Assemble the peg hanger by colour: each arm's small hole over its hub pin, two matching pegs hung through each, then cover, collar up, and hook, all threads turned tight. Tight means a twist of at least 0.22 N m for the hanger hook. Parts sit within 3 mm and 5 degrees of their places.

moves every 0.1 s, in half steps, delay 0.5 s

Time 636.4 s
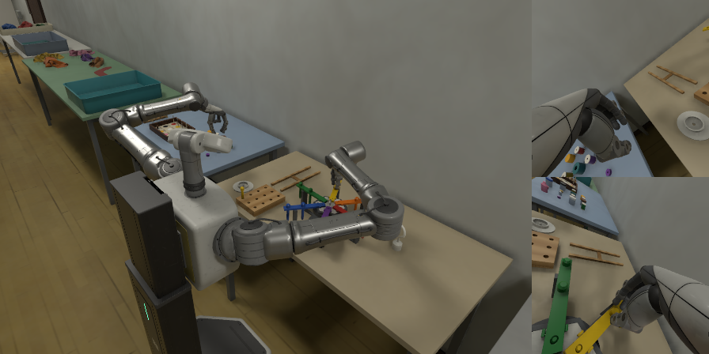C531 R568702563498600500497500600017t516534635i525567636m506567636r489543568e579660450 L438676641500600500420500440028t515472634i526427636m507427635r489457571e341643585

R397498512500504500500e487492548
R397498512e484490552
R397500512500504500500
R397498512
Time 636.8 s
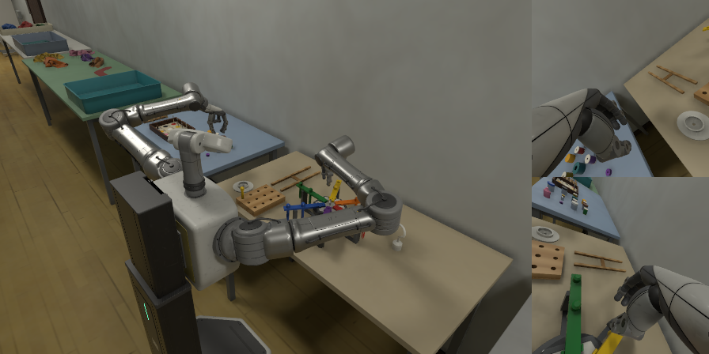C531 R556698565499600501499499600033t515526634i525575635m506575635r489543571e579658453 L438676641500600500420500440028t515472634i526427636m507427635r489457571e341643585

R398498510500504500500
R398498510500504500500
R397500512500504500500
R399498512
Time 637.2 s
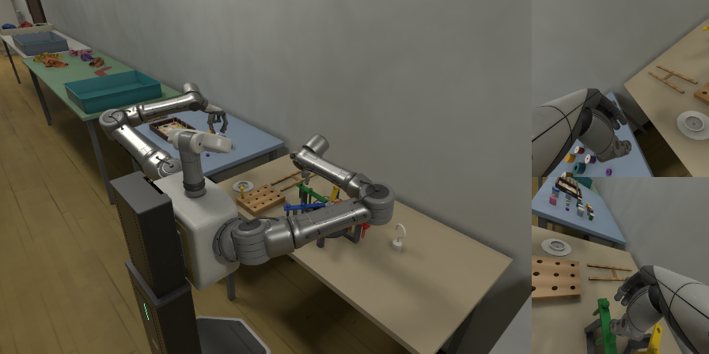C531 R534699568499600500501500600033t514526634i525576635m507575635r489543571e576656463 L438676641500600500420500440028t515472634i526427636m507427635r489457571e341643585

R399498512500502500500
R397498512500504500500e445486574
R397500512500504500500e439484573
R404506510500504500500e439490566
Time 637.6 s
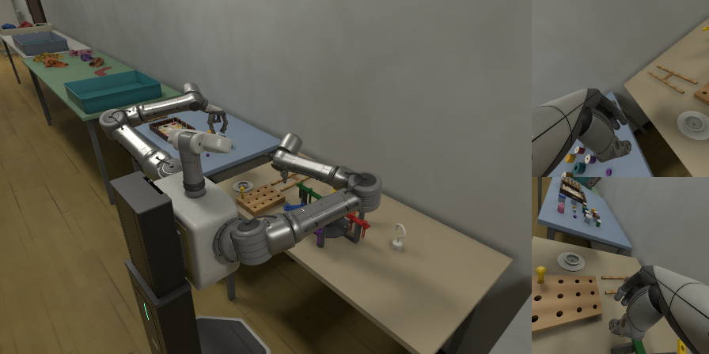C531 R511699571499600500505500600033t514526634i525576635m506575635r489543571e570655478 L438676641500600500420500440028t515472634i526427636m507427635r489457571e341643585

R415516508
R438532506502502501500
R462544502
R482540499
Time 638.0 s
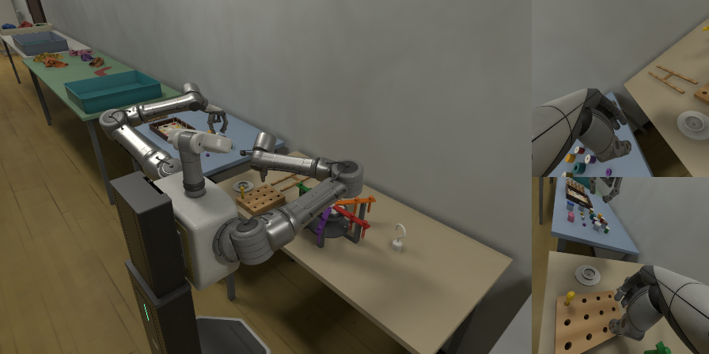C531 R489699574500600500507500600033t514526634i525576635m506575635r489543571e559652494 L438676641500600500420500440028t515472634i526427636m507427635r489457571e341643585

R495526497
R499512496
hold
R499498498
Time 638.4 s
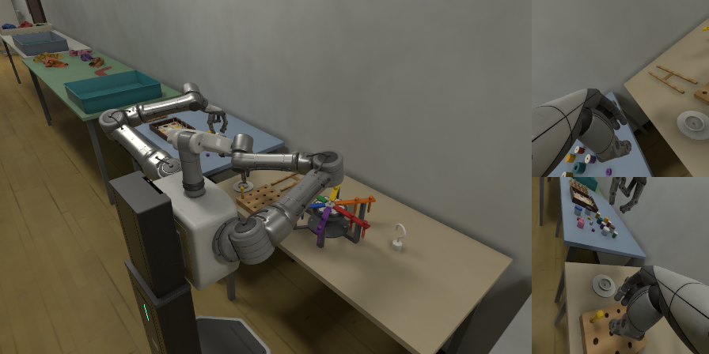C531 R470703577500600500510500600033t514526634i525576635m506575635r489543571e547652507 L437676641500600500420500440028t515472634i526427636m507427635r489457571e341643585

hold
R501500498t500502500i500498500m500498500
R501510496t501505500i500495500m500495500
R501522496t501509500i500492500m500492500
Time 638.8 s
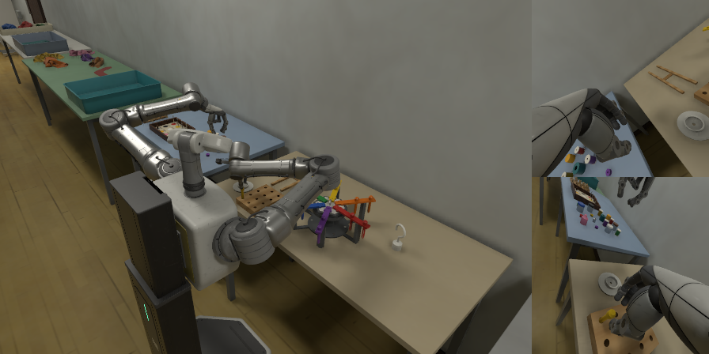C531 R468709577500600500510500599033t514526634i525576635m506575635r489543571e545657509 L438676641500600500420500440028t515472634i526427636m507427635r489457571e341643585

R501526496t502510500i500490500m500490500
R501524498t501504500i500495500m500495500
R499514498t501503500i500495500m500495500
R499504498i500498499m500499499
Rt500504499i500497499m500497499r500500498
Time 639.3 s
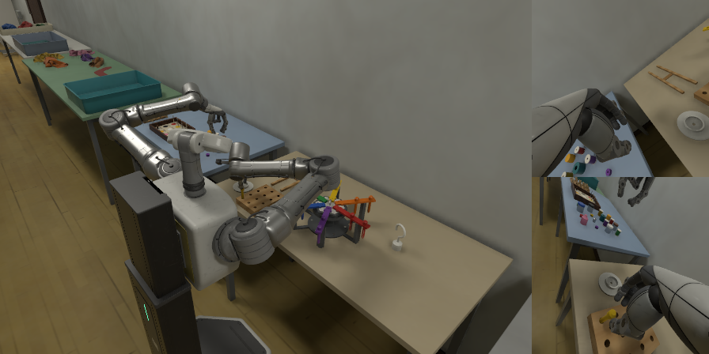C531 R468710577500600500510500600029t515528634i525573636m506573635r489543571e545658509 L438676641500600500420500440028t515472634i526427636m507427635r489457571e341643585

Rt500505498r500500497
Rt500502500
Ri499499500m500498500
hold
